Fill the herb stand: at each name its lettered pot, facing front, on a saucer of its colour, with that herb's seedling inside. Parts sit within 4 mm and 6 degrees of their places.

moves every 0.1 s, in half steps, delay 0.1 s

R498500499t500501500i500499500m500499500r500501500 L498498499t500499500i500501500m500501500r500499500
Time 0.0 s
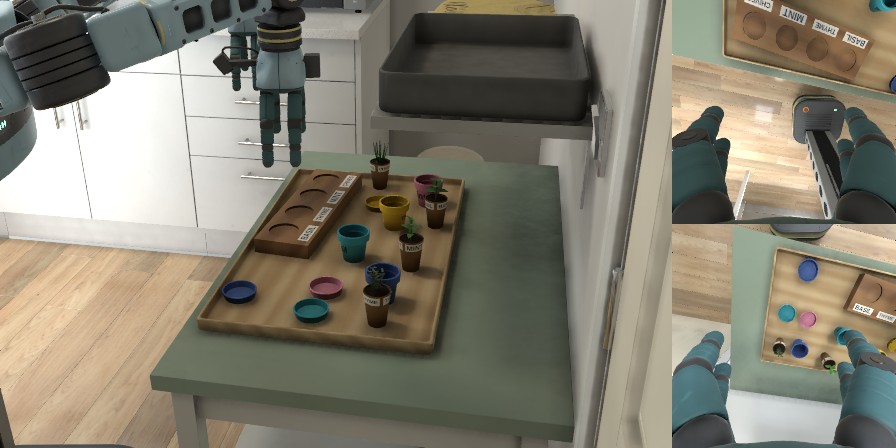C527 R480604518500600500500500600112t519434631i519566631m481566631r481434631e421561470 L456609622500600500500500400112t519566631i519434631m481434631r481566631e391566662

R495500497500494500500t500512500i500488500m500488500r500512500 L497500497t500488500i500512500m500512500r500488500
R492504494501486502500 L498500494499500498500
R489508491500470506500t500507500i500494500m500494500r500506500 L499502488501502496500t500493500i500507500m500507500r500493500
R486512487499452511500t500503501i500494501m500494501r500506501 L497504480500502494500t500497501i500506501m500506501r500494501
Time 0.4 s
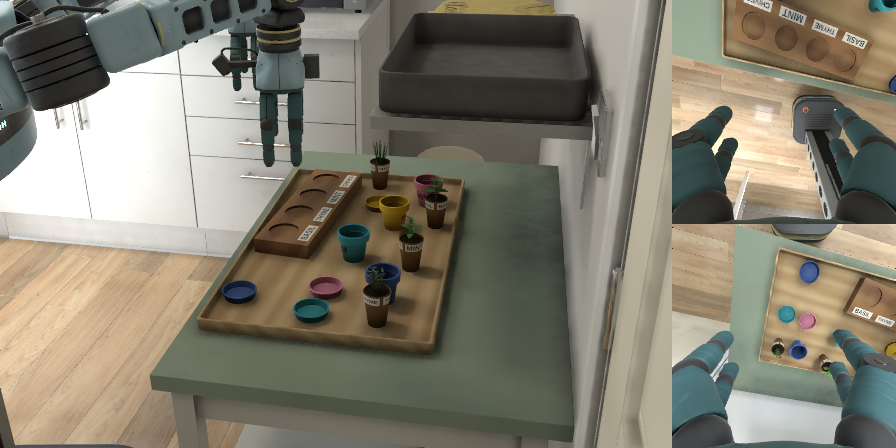C527 R479604517499600500495500600095t519445631i519556632m481556632r481444632e421562470 L456610622500600500500500400095t519555631i519444631m481444631r481556631e391566662

R483516484496428516500t500502500i500498500m500498500r500502500 L497508472501504489500t500498500i500503500m500503500r500497500
R479520483493410519500t500503500i500496500m500496500r500504500 L497510466500506485500t500497500i500505501m500505501r500495501
R476522482489396520500t500506500i500491501m500491501r500509501 L497514457499506482500t500494500i500509501m500509501r500491501
R474524482484390519500t500498499i500502499m500502499r500498499 L497516449498508478500t500501499i500499499m500499499r500501499
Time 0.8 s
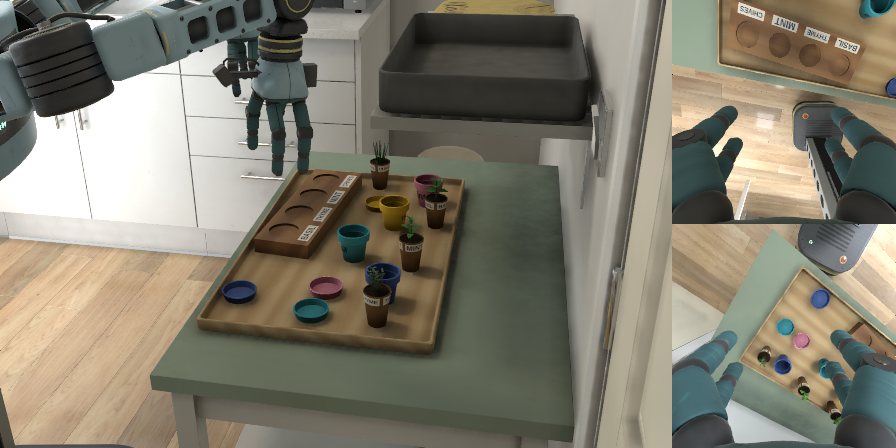C527 R477607515491599494451501587089t519448632i519552632m481552632r481448632e422564470 L456611617507600500497501400089t519553632i519448632m481448632r481552632e391566662

R472526483482386517500t500502500i500497500m500497500r500503500e501494510 L498520440497510474500t500498500i500504500m500504500r500496500
R472526481479386514500t500498500i500504499m500504499r500496499e496486501 L499522434497510472500t500502500i500496499m500496499r500504499
R470524479476386511500t500499500i500502499m500502499r500498499e491482488 L498522432496512470500t500501500
R471524479475386507500 L496524431494512469500
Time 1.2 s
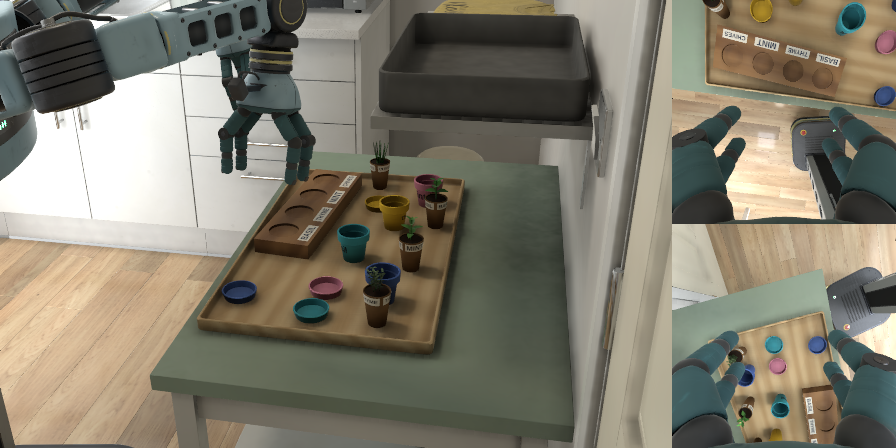C527 R472612511492597476406501535087t519448632i519551632m481551632r481449632e422563471 L457615607523597499492501400086t519552631i519450632m481450632r481550632e392567662

R470524479476388502500 L496524431494512469500
R470526479477388498500 L498524430494512469500
R470526479478388494500 L498524430494512469500
R469526477478386489500 L498524430494512469500e519498487
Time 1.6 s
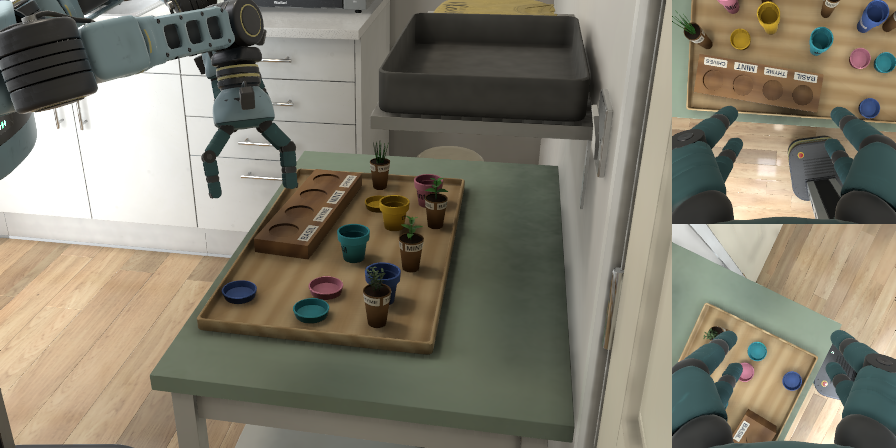C527 R468617507514592462406501466090t519447631i519553631m481553631r481447631e419561465 L458619595541591494485501401089t519553631i519448631m481448631r481552631e393568662

R469524477479386485500 L498524432492512471500
R467526476483386482500 L499522436493510473500
R468526475487388481500 L497520443493510475500
R468526475490390480500 L497518451494508479500
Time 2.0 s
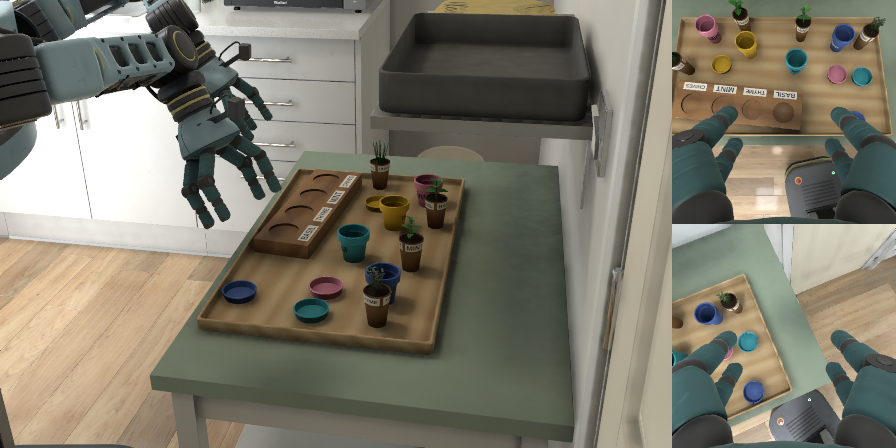C527 R464621503548584474451501413090t519447631i519553631m481553631r481447631e411562450 L459624583556582488478500402089t519553631i519448631m481448631r481553631e397568659

R471524477494398479500 L498514461495506483500
R474520480497412482500 L499512467496506486500
R479516485500432485500 L500508477497504490500
R487512489501454489500 L498506486
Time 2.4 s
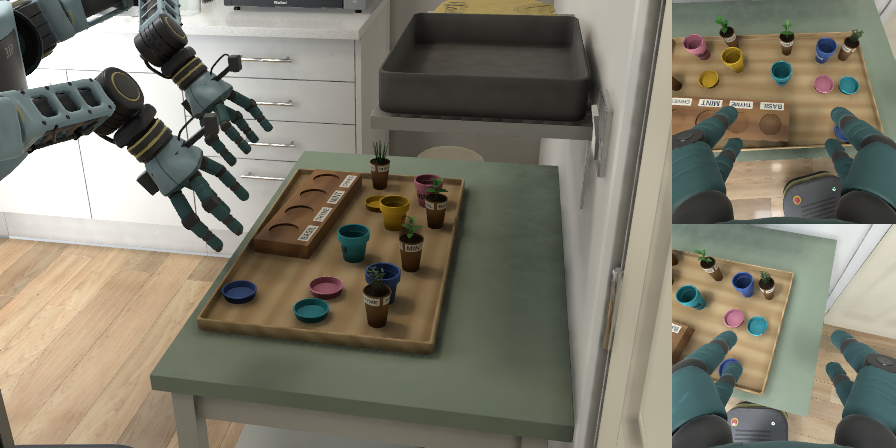C527 R460625500564577506509500400090t519447631i519553631m481553631r481447631e394570430 L459626575563576484475501403089t519553631i519448631m481448631r481553631e401569656

R492506494500474494500 L498502494497500497500
hold
R496500501500496500500
hold
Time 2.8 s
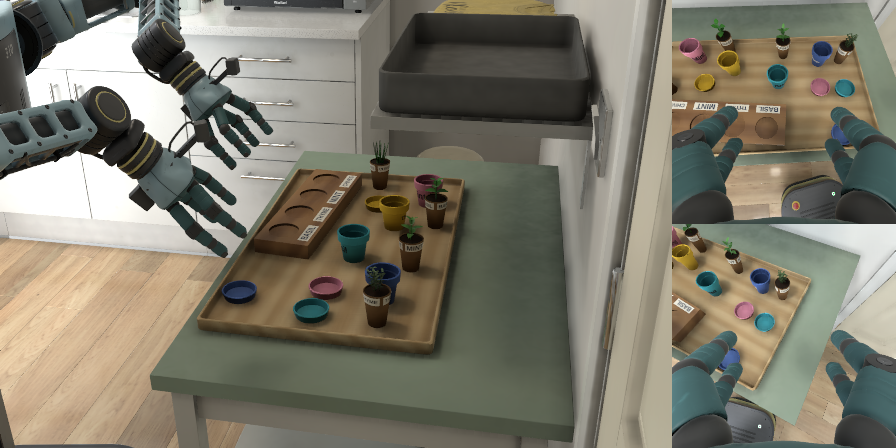C527 R459627499565574517525500403090t519447631i519553631m481553631r481447631e385575424 L459627574565574483474500403089t519553631i519448631m481448631r481553631e403570655

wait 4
L496498501
hold
hold
R496498499
hold
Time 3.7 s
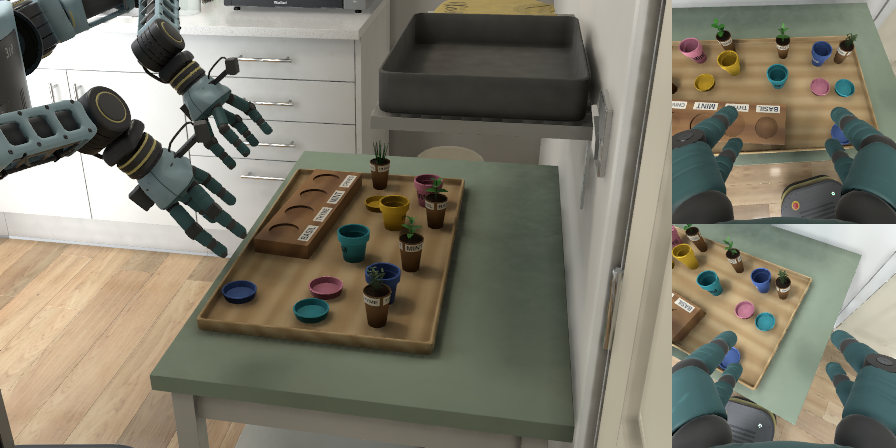C527 R459627499565574517526500403090t519447631i519553631m481553631r481447631e385576424 L459627574565574483474500403089t519553631i519447631m481447631r481553631e402570656

hold
B500501500
B503506498
B507515494
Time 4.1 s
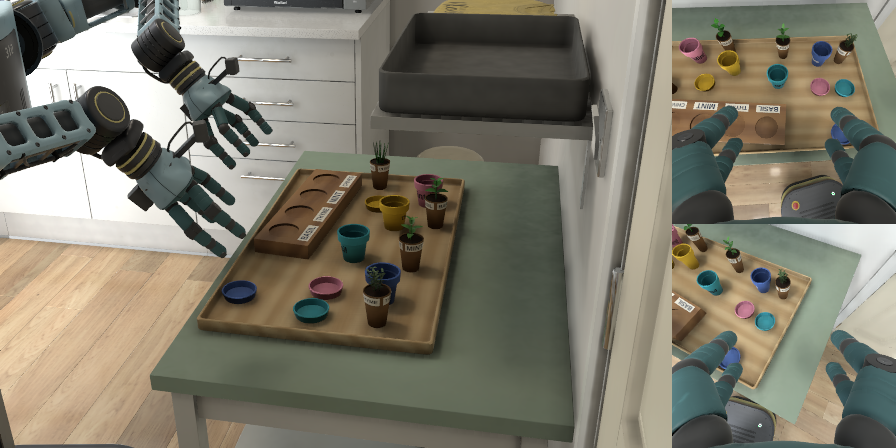C527 R458627499565574517526500403090t519447631i519553631m481553631r481447631e384576424 L459626574565574483474500403089t519553631i519448631m481447631r481553631e402570656

R502500506 B513525490
R503500510 B517535487
B522543484
B525549481
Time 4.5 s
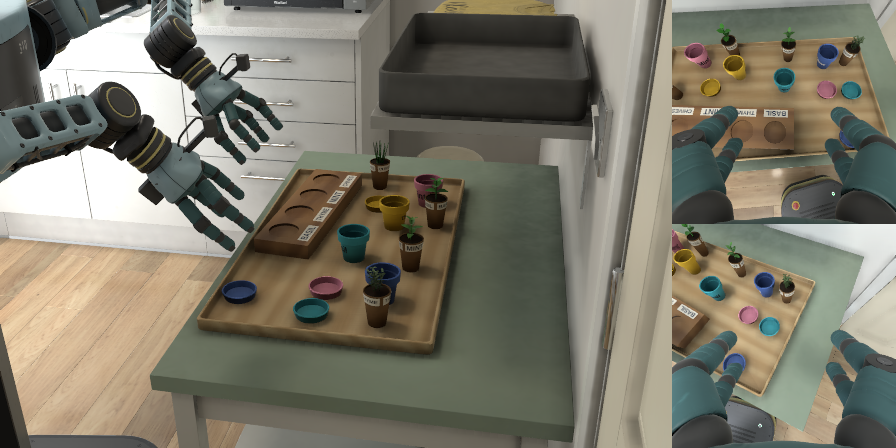C527 R462627505565574516523500403090t519447631i519553631m481553631r481447631e387575433 L464626580564574481472500404089t519553631i519448631m481448631r481553631e410570664

B528554479
B529558477
B530560476
B531560477
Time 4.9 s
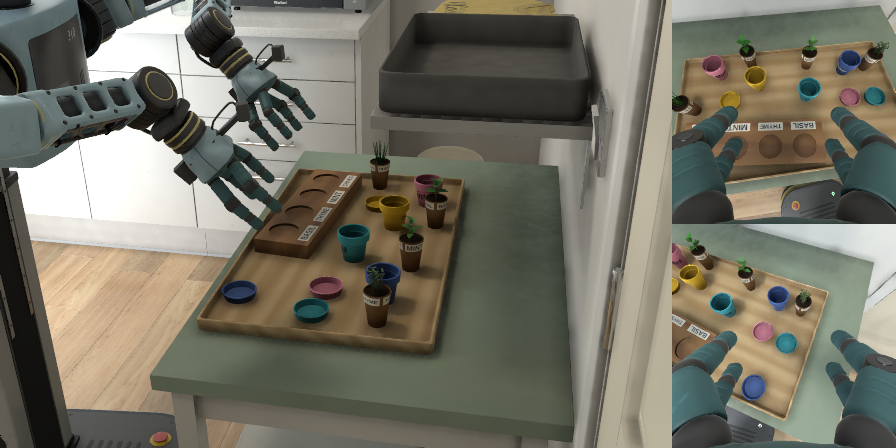C527 R471627521566574511517500401090t519447631i519553631m481553631r481447631e391576453 L478626595563574477466500406089t519553631i519448631m481447631r481553631e429570682

B530558478
B528554479
B525549481
B521542483
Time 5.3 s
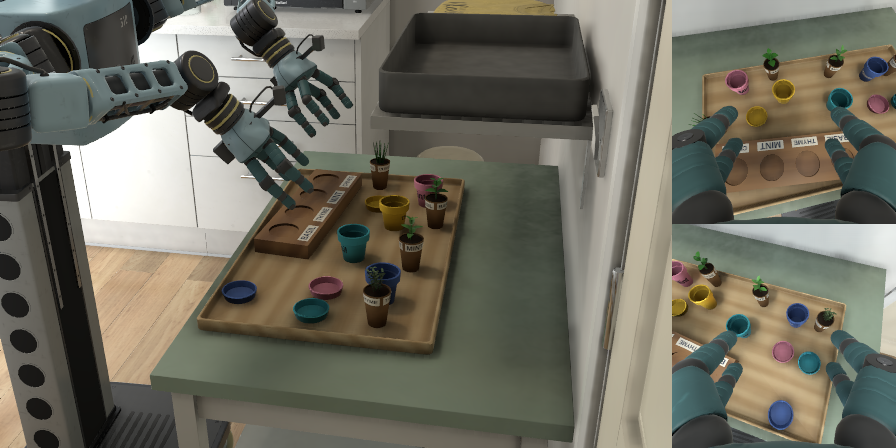C527 R483627537567574507510500401090t519447631i519553631m481553631r481447631e398576475 L495627612561574473460499409089t519553631i519448631m481447631r481553631e451570700

B517534486
B512525490
B508516494
hold
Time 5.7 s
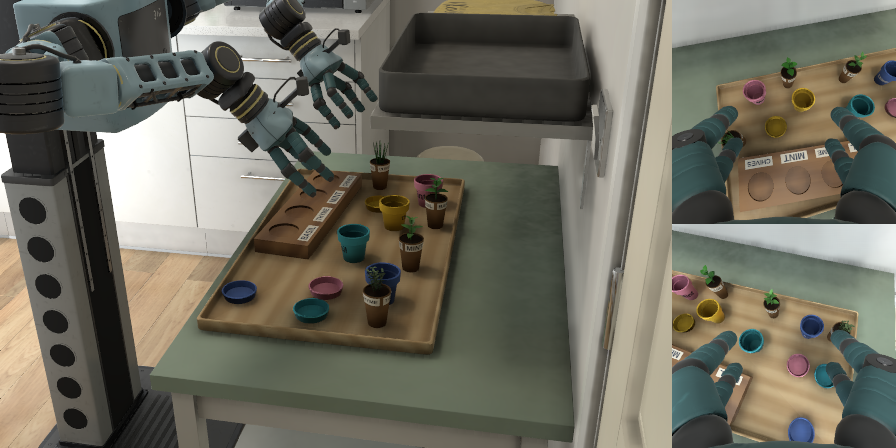C527 R490627547567574504506500400090t519447631i519553631m481553631r481447631e402576487 L505627620560574470456499410089t519553631i519447631m481447631r481553631e466570711

hold
hold
hold
hold
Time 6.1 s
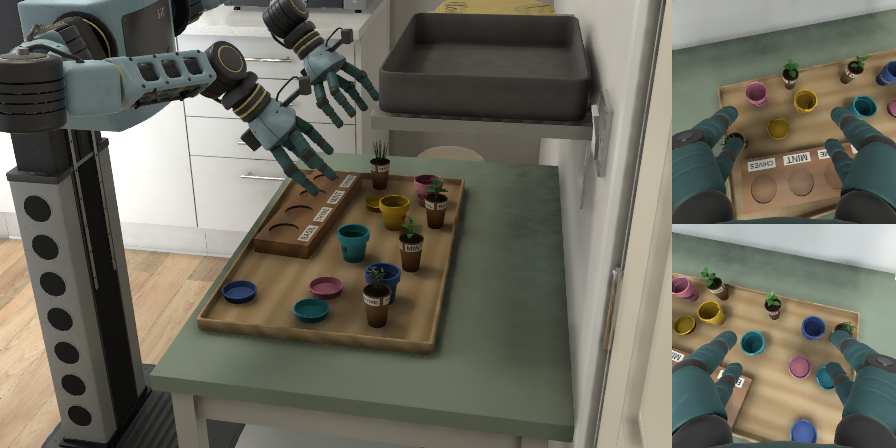C527 R490627547567574504506500400090t519447631i519553631m481553631r481447631e403576489 L506626620560574470455500411089t519553631i519448631m481448631r481553631e467570712

hold
hold
hold
R498500501i500498500m500498500r500502500 L498498501t500499500
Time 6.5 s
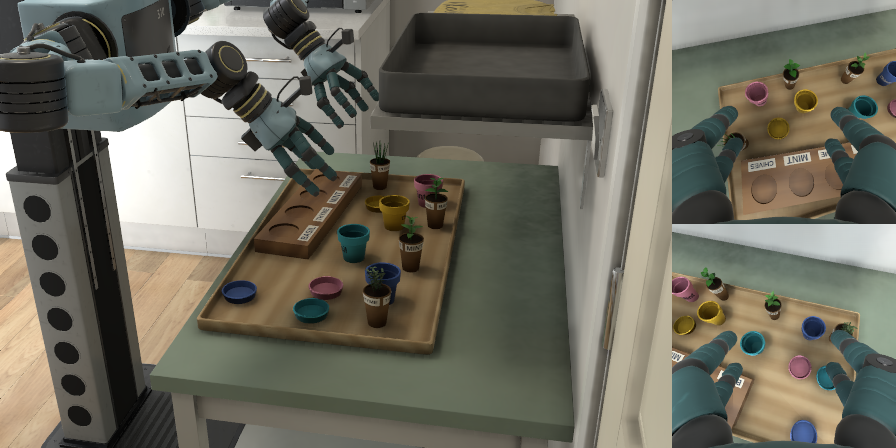C527 R491627547567574504506500400090t519447631i519553631m481553631r481447631e403576489 L506627621560574470455500411089t519553631i519448631m481447631r481553631e467570712

R502502508t500511500i500488500m500488500r500512500 L504496507t500489500i500511500m500511500r500489500
R509508518499500504500i500488500m500488500r500512500 L515494517t500489500
R522516535500500508500t500511500i500489500m500489500r500511500 L530488535t500490500i500511500m500511500r500489500
R535526553499500513500t500504500i500495500m500495500r500505500 L545482550t500498500i500504500m500504500r500496500
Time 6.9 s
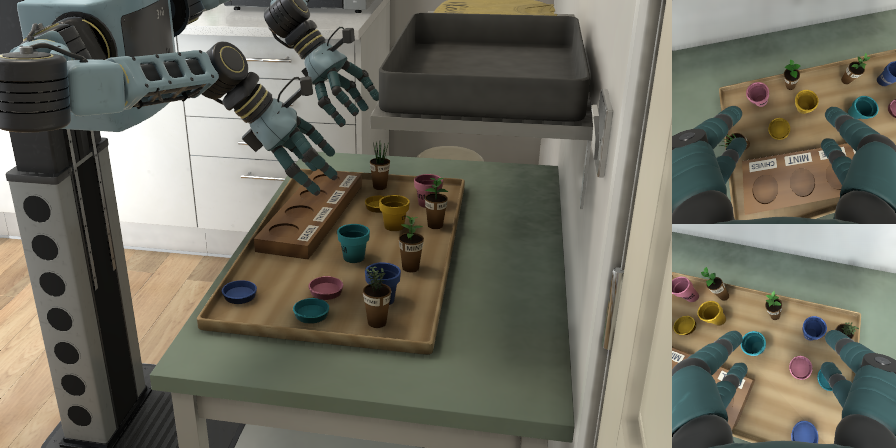C527 R491627548566575504506500400075t519455632i519545631m481545631r481455631e405575489 L507626622560574470455500410075t519545631i519454632m481454632r481546632e466570713

R549536572499500519500t500499500i500499500m500499500r500501500 L554476560t500498500i500503500m500503500r500497500
R557546586500500523500t500503500i500494500m500494500r500506500 L556476560t500497500i500504500m500504500r500496500
R563550593500500525500t500503500i500498500m500498500r500502500e633488584 L544480548t500500499i500499500m500499500r500501500
R564552597500500525500i500495500m500495500r500505500e623496593 L530486533t500496499i500505499m500505499r500495499
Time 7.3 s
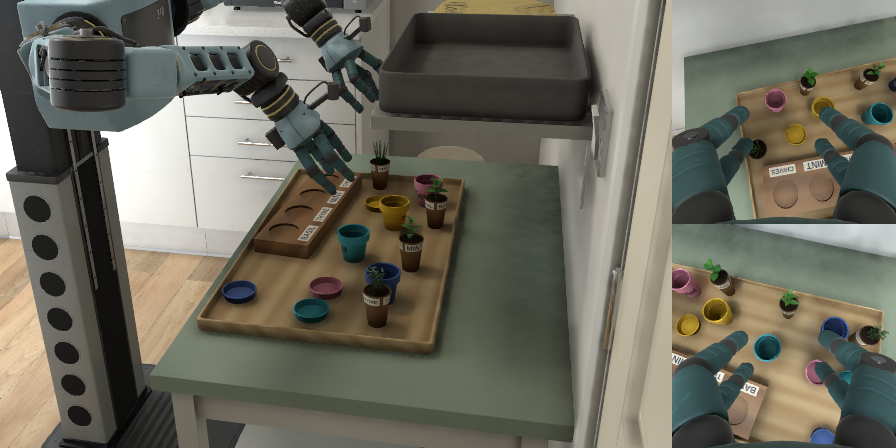C527 R499634559558581503505500400066t519458631i519540631m481540631r481460631e424572497 L516623631560574470455500411065t519541631i519459632m481459632r481541632e460572720

R564550597499498525500i500501500m500501500r500499500 Lt500501500i500499500m500499500r500501500
R564550597499498525500
R564550597500500525500 L498498501i500498500m500498500r500502500
R563550595500500523500
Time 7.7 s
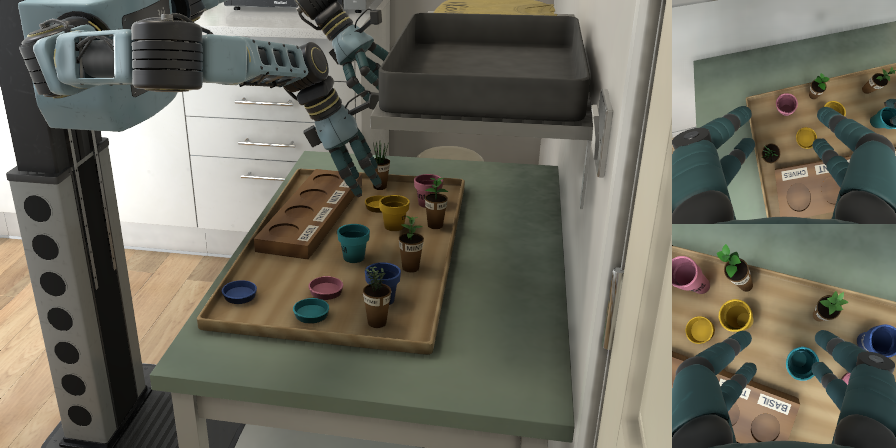C527 R510644577544590502506499400061t519461631i519538631m481538631r481462631e444572515 L520621636560574470455500411064t519540631i519460631m481460631r481540631e458573723

R556544584501500520500
R546536570500498516500
R532524549501500510500
R519516530502500506500
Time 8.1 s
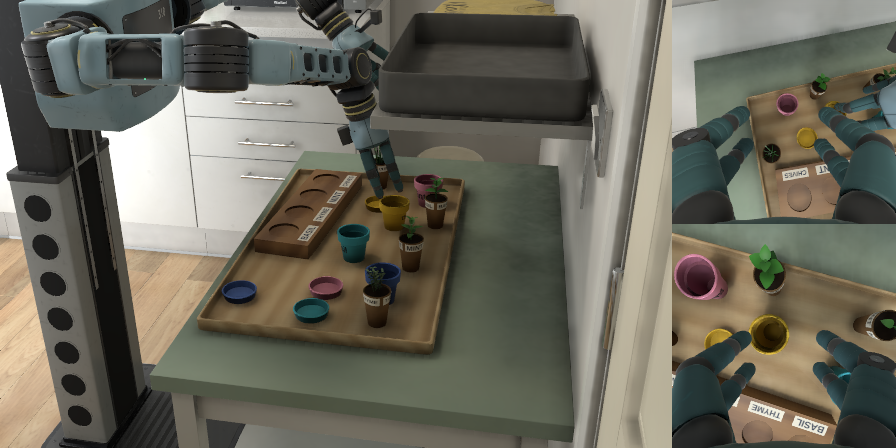C527 R520652593530595501506499400062t519461631i519539631m481539631r481461631e455580535 L520621636560574470455500410065t519541631i519459631m481459631r481541631e458573723

R510508514
hold
hold
hold
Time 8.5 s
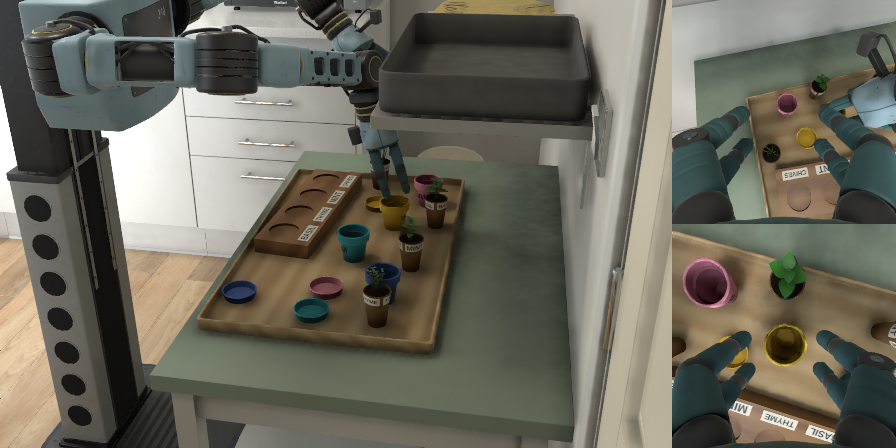C527 R523655597527596501506500400062t519461631i519539631m481539631r481461631e457582542 L520621636560574470455500411065t519541631i519459631m481459631r481541631e458573723

hold
hold
hold
R496498495 L497498497
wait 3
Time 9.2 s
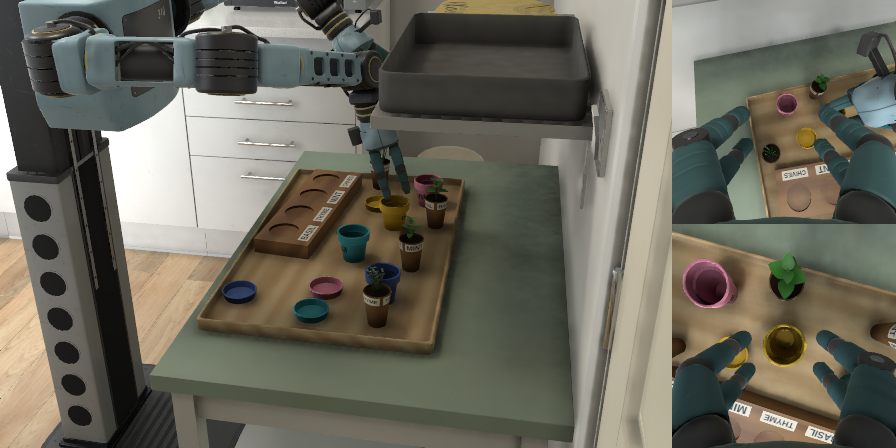C527 R523654597528596502506500400062t519461631i519539631m481539631r481461631e457582541 L520621636560574470455500411065t519541631i519459631m481459631r481541631e458573723

R499498498
hold
R498500499
R498516501
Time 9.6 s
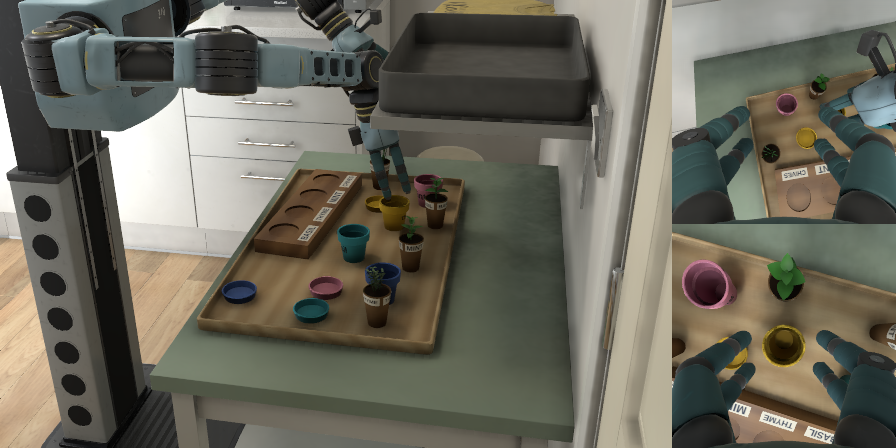C527 R523654597528596502506500400062t519461631i519539631m481539631r481461631e457582541 L520621635560574470455500411065t519541631i519459631m481459631r481541631e458573723

R500532500
R500546500
R498550499
R498542499
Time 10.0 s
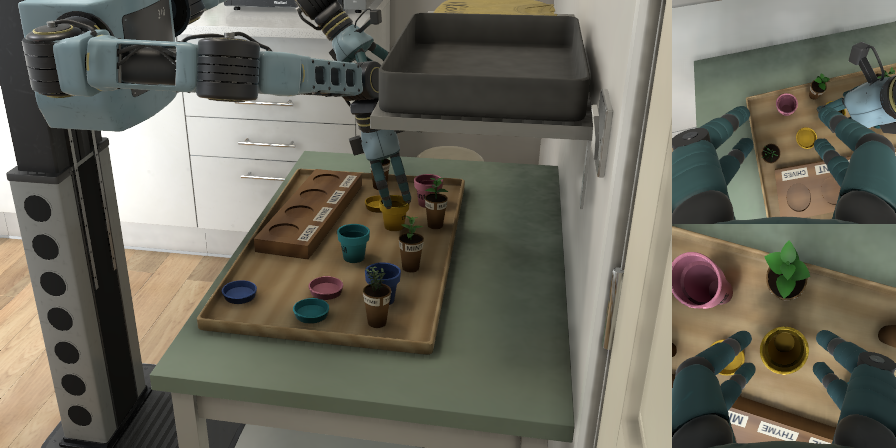C527 R523660597527596502506500400062t519461631i519539631m481539631r481461631e457585543 L520621635560574470455500411065t519541631i519459631m481459631r481541631e458573723

R497530497
R498514499
R496506499
hold
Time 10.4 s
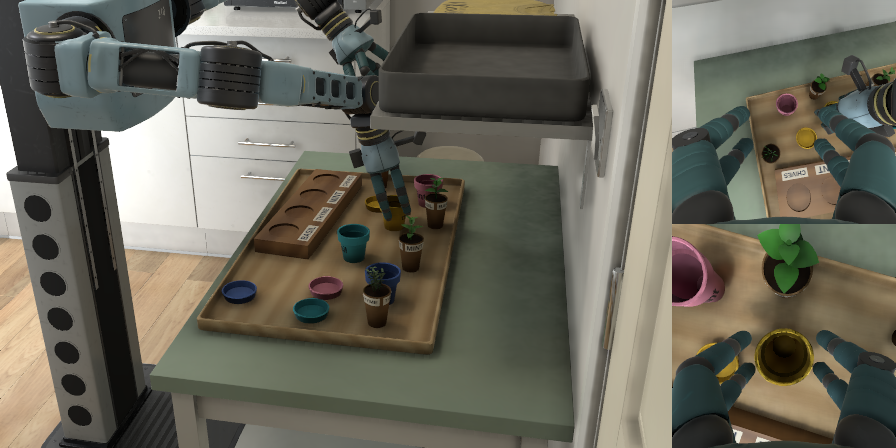C527 R523665597527596502506500400062t519461631i519539631m481539631r481461631e457588544 L520621635560574470455500411065t519541631i519459631m481459631r481541631e458573723

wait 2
R498500499t500511500i500488500m500488500r500512500
R498502499
Rt500512500i500488500m500488500r500512500
Rt500502499i500497499m500498499r500502499
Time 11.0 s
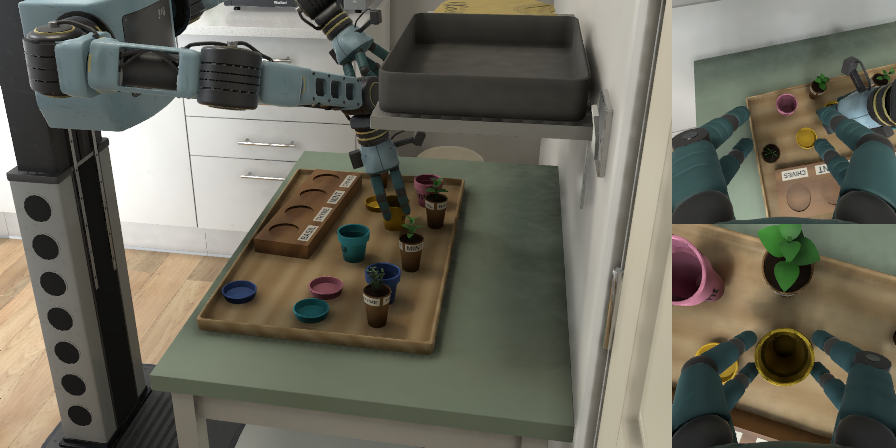C527 R523666597528596502506500400047t519469632i519532631m481532631r481468631e457588544 L520621635560574470455500411065t519541631i519459631m481459631r481541631e458573723

Rt500504499i500494499m500494499r500506499
Rt500507497i500488497m500488497r500511497
Rt500509498i500487497m500486497r500513497
Rt500508498m500487497
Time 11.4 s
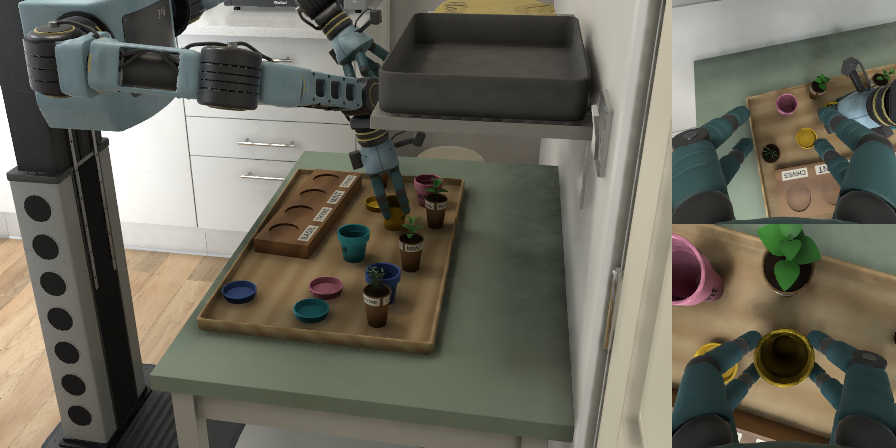C527 R523666597528596502506500400042t519471631i519529631m481530631r481471631e457589544 L520621635560574470455500411065t519541631i519459631m481459631r481541631e458573723

R498488499
R495476497500498500500 L497500497
R479462491500492500500 L494504491503496503500
R458454484500480500500 L490510486505488509500
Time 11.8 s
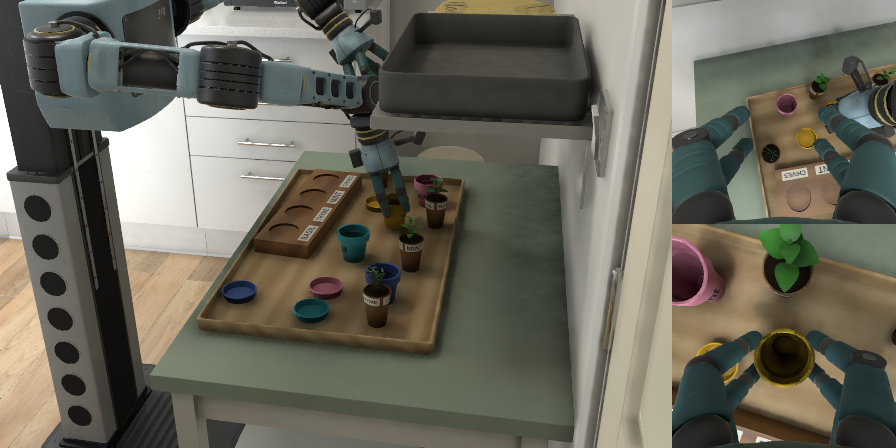C527 R523665597528596502506500400041t519472630i519529631m481529631r481471631e457588543 L520621635560574470455500411065t519541631i519459631m481459631r481541631e458573722

R433452475500456500500 L483518476507476519500
R414456467500434500500 L480528466511464526500e556470425
R403464462500418500500 L476540457512452538500e566468399
R400468461501412502500 L472546450513442546500
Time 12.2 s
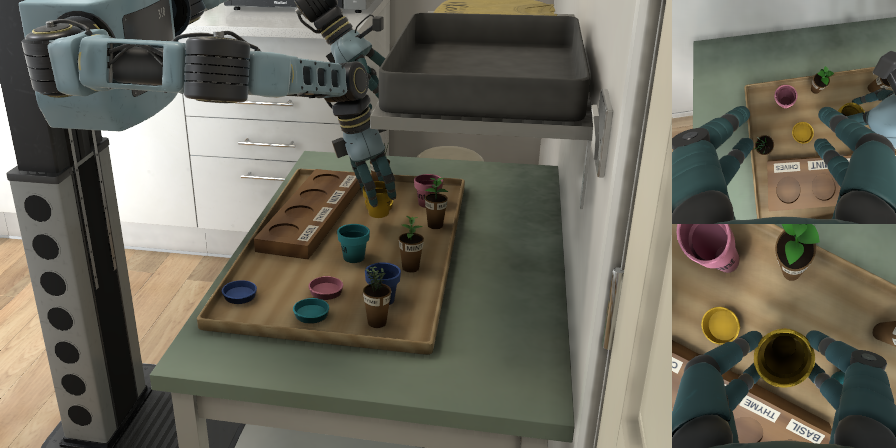C527 R513657593527596507528499404041t519472630i519529631m481529631r481471631e454582531 L518625632555581480467499406065t519541631i519459631m481459631r481541631e464570715

R398472461501410502500e443482414 L467550447508436554500
R399474463499412502500 L467552447503434557500
R408478467499420502500 L467554449497434557500
R422480473499432502500 L467554449490434555500
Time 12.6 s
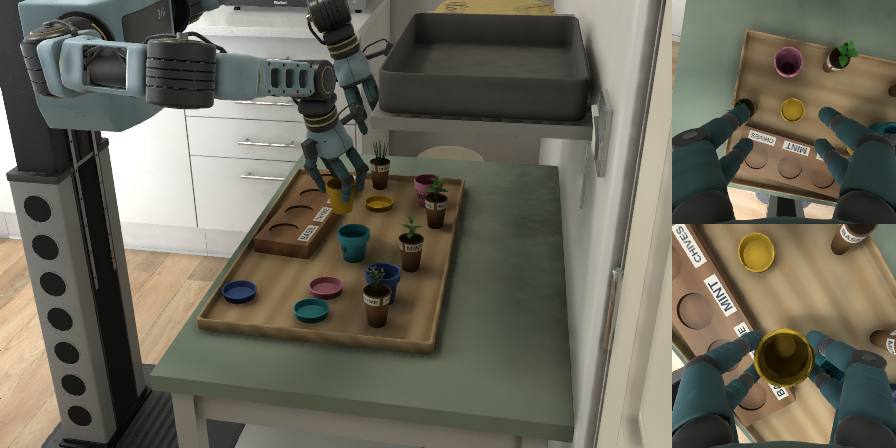C527 R496652586520596520574499432041t519472630i519529631m481529631r481471631e444578514 L513634624530595501505499400065t519541631i519459631m481459631r481541631e475567696

R443486480501450502500 L468554451486434554500
R459490486501468502500 L468554453479434551500
R476494494501484502500 L469556455474434549500
L470554456469436546500
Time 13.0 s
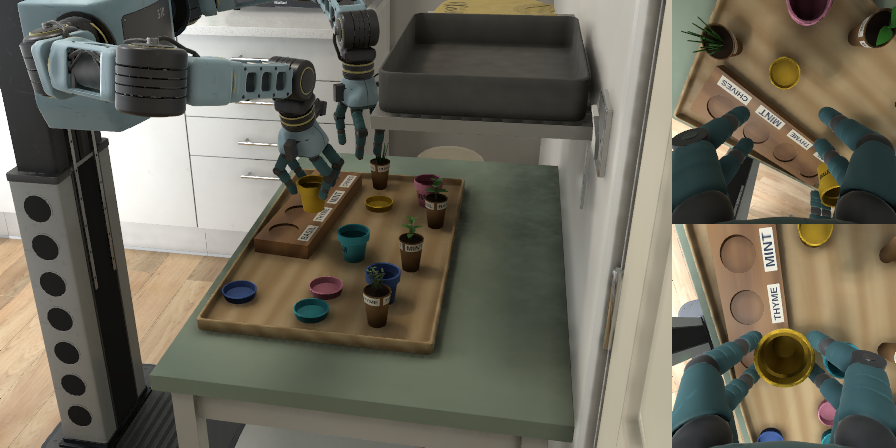C527 R485649582512596525592499461041t519472630i519529631m481529631r481471631e437578506 L506644614497600498545500411065t519541631i519459631m481459631r481541631e480575685

L473550462469444539500
L477542469471452531500
L481532476476464519500
L488522485484476511500
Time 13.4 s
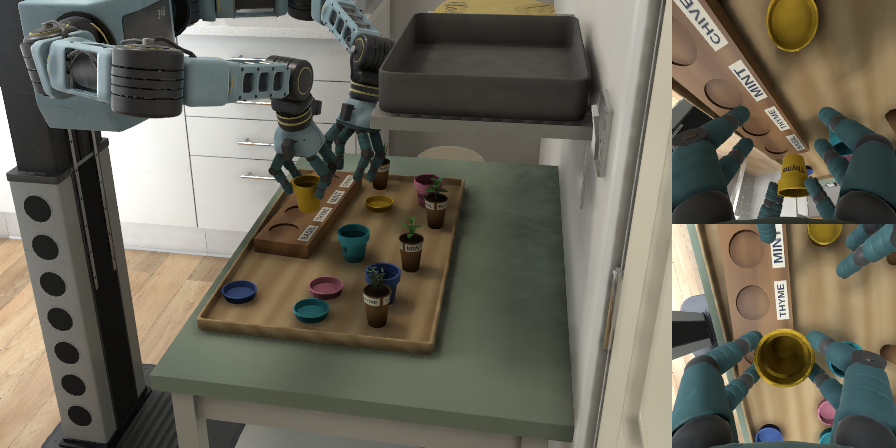C527 R484649582510596526593500463041t519472630i519529631m481529631r481471631e436578506 L501653606476594475574501432065t519541631i519459631m481459631r481541631e480586687

L492510492491488506500
L495504497
hold
hold
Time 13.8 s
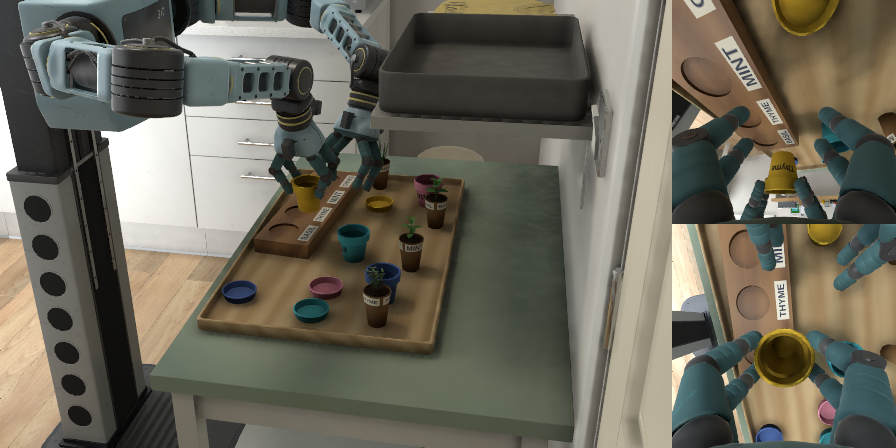C527 R483649582510596526593500463041t519472630i519529631m481529631r481471631e436578506 L500656603474591466581501441065t519541631i519459631m481459631r481541631e480589689

L498498501499500498500
hold
hold
hold
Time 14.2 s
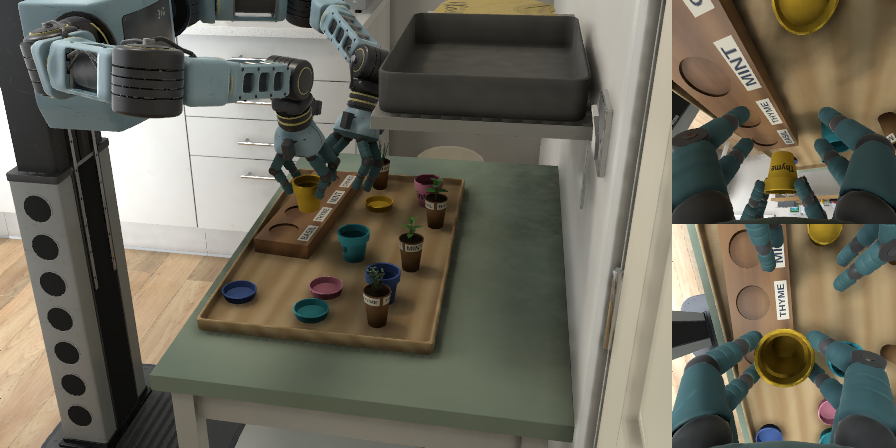C527 R483649582510596526593500463041t519472630i519529631m481529631r481471631e436578506 L500656603475591466581500441065t519541631i519459631m481459631r481541631e480589689

hold
L499500502
R499500502
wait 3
R496498493 L502500506505502496500
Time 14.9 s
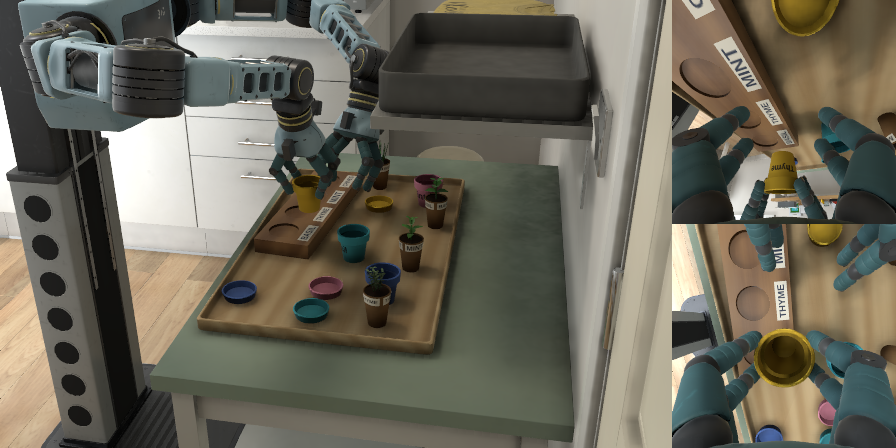C527 R484649582510596526593500463041t519472630i519529631m481529631r481471631e437578506 L500656604475591466581500441065t519541631i519459631m481459631r481541631e480589689

R493498483 L509502510510506491500
R489498466 L519506518520510482500
R485498446 L528510526532516473500
R482500426 L538514533543522461500e508460452
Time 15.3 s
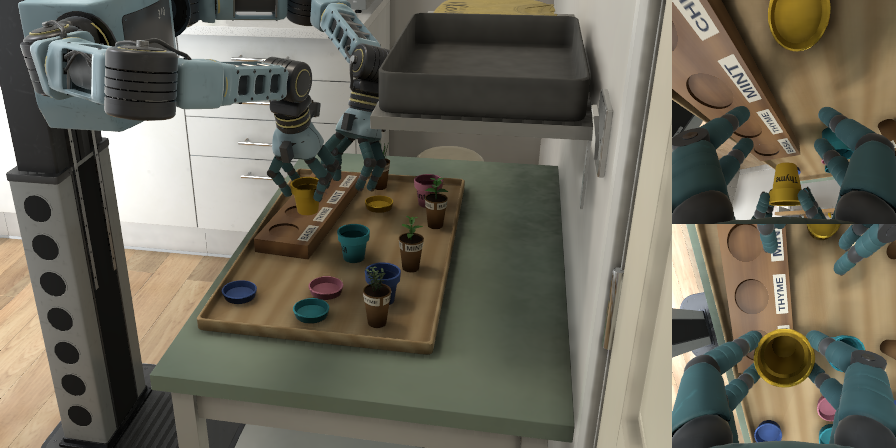C527 R483649578511596526593500463041t519472630i519529631m481529631r481471631e434578504 L502657606480594474578500438065t519541631i519459631m481459631r481541631e480588688

R479500415 L546516539551526451500
R477500417 L551518544553528444500
R481498429 L552518546550528441500
R486498448e459498480 L547518543545526444500
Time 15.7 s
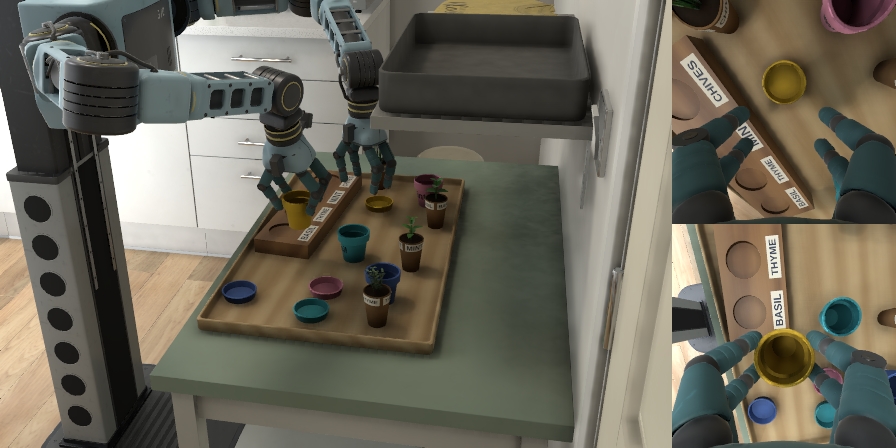C527 R480649563511596526593500463041t519472630i519529631m481529631r481471631e423579496 L511661614506600505567500426065t519541631i519459631m481459631r481541631e482581679

R491498467 L539516537536524451500
R494500485 L528512528525518464500
L520508519516512475500
R498498501498500501500
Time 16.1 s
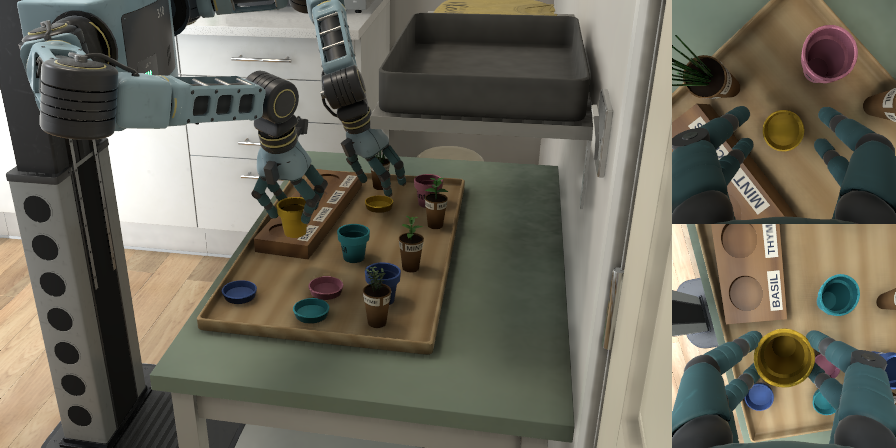C527 R478649557510596526593500463041t519472630i519529631m481529631r481471631e417579493 L518663620534591523557500418065t519541631i519459631m481459631r481541631e482577673

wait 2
Rt500506499
hold
L499502502
L499512502
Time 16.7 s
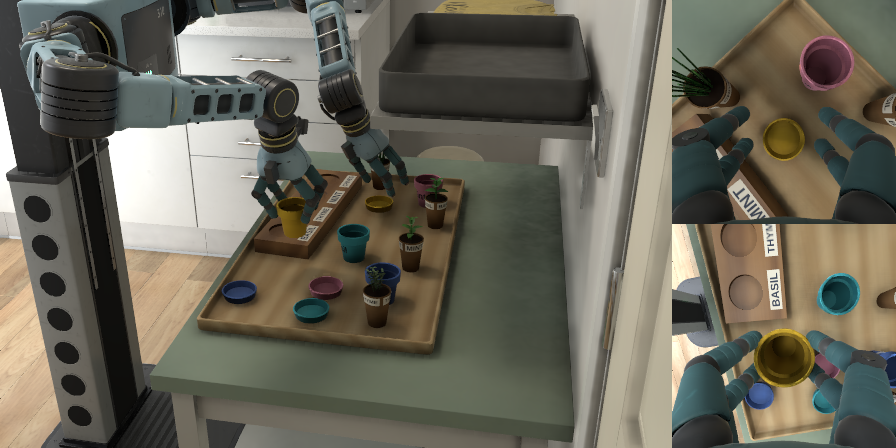C527 R478649557510596525593500463041t519472631i519529631m481529631r481471631e417579493 L520664621537589525555500417065t519541631i519459631m481459631r481541631e482577672

L499526502
L499534502
L499536502
L499530502
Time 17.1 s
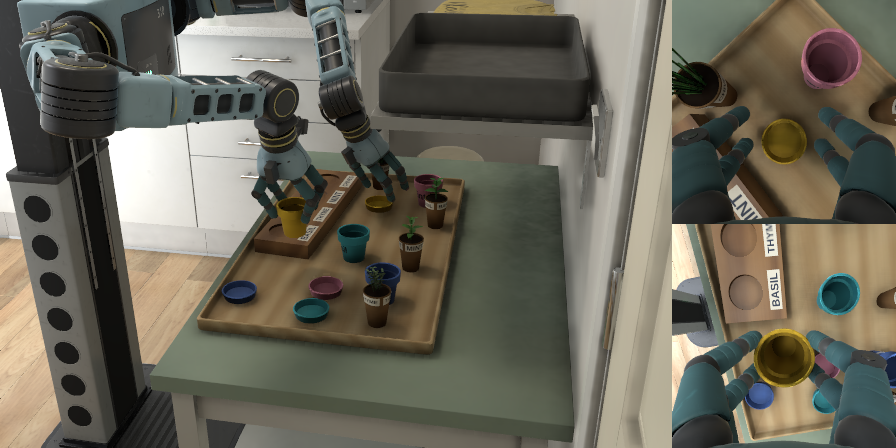C527 R479649557510596525593500463041t519472631i519529631m481529631r481471631e417579493 L520667621537589525556500417065t519541631i519459631m481459631r481541631e482579671

L498522501
L498512501
hold
L499500502
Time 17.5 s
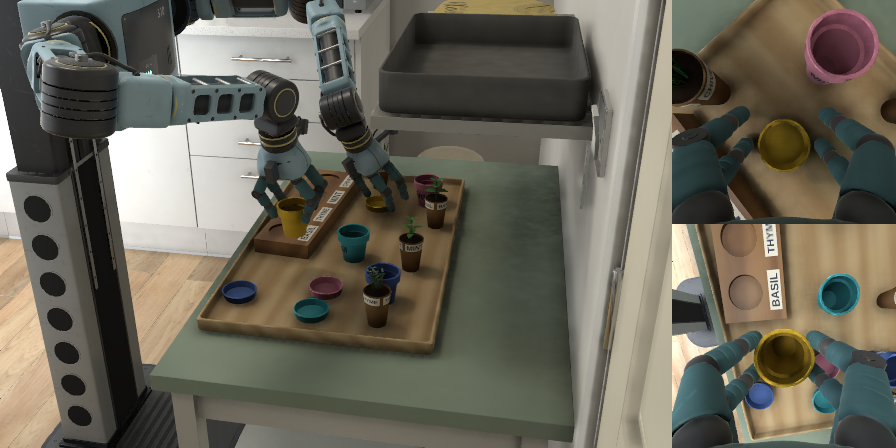C527 R479649557510596525593500463041t519472631i519529631m481529631r481471631e417579493 L520672621537589525556500417065t519541631i519459631m481459631r481541631e482582670

hold
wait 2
L499500502t500494500i500506500m500506500r500494500
L499502502t500488500i500512500m500512500r500488500
Lt500488500i500512500m500512500r500488500
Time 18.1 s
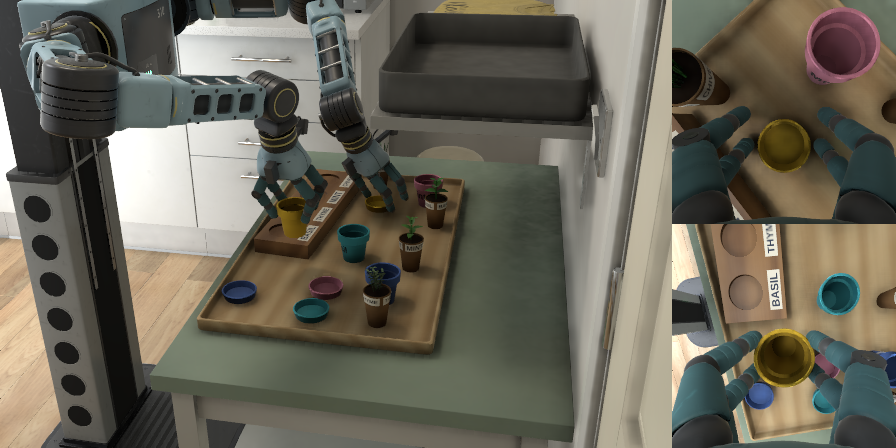C527 R479649557510596525593500463041t519472631i519529631m481529631r481471631e417579493 L520672621537589525555500417060t519538631i519461631m481461631r481539631e482582670

Lt500489500i500512500m500512500r500488500
Lt500500499i500502499m500504499r500496499
Lt500499499i500504498m500509498r500491498
L498492501t500498499i500507498m500514497r500486497
L496480501t500496499
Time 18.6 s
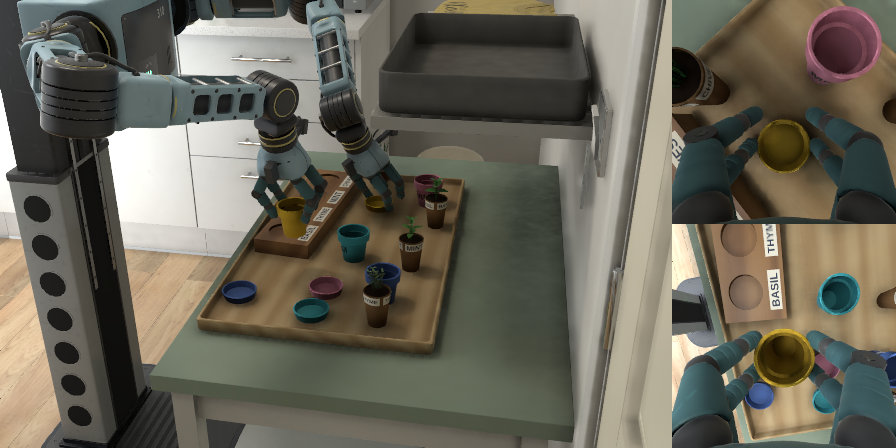C527 R478649557510596525593500463041t519472631i519529631m481529631r481471631e417579493 L520672621537589525555500417040t519529631i519472631m481465631r481535631e482582670

L491460498
L480446495
L456446483
L430454471
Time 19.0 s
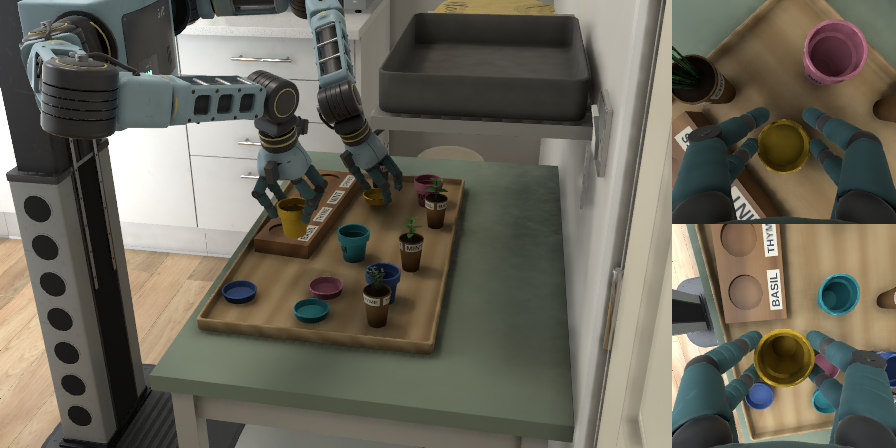C527 R479649557510596525593500463041t519472631i519529631m481529631r481471631e417579493 L518667621537589525555500417030t519525630i519479629m481466631r481534631e482579672

L405470462
L390484455e495490452
L384494453e493492444
L384500453e491502438
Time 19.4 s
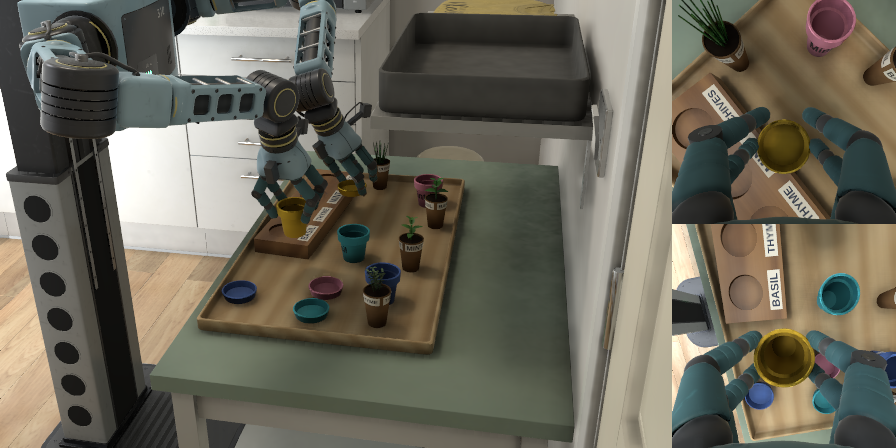C527 R478649557510596525593500463041t519472631i519529631m481529631r481471631e417579493 L504661614538589524555499417030t519525630i519479629m481466631r481534631e481575668

L395502458
L412502466
L438500477500500500500
L458500484
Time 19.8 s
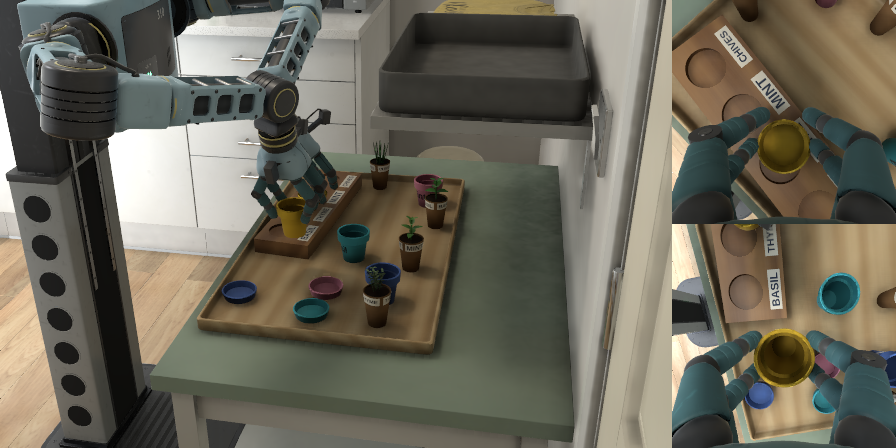C527 R478649557510596525593500463041t519472631i519529631m481529631r481471631e417579493 L485661605538589525556500417030t519525630i519479629m481466631r481534631e480575658

L478500494
hold
hold
hold
